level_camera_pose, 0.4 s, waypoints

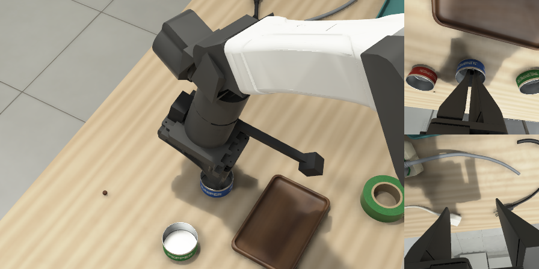R 238 569 860, -4 100 -1, -43 -2 -90, 75. L 28 671 426, -21 97 11, -48 -1 -88, 7. Camera 691, 0 80 60, 100 -1 0
R559642465496600499457498410075 L507668357479597511452499412007

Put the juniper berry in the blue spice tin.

L507668357479597511452500412017
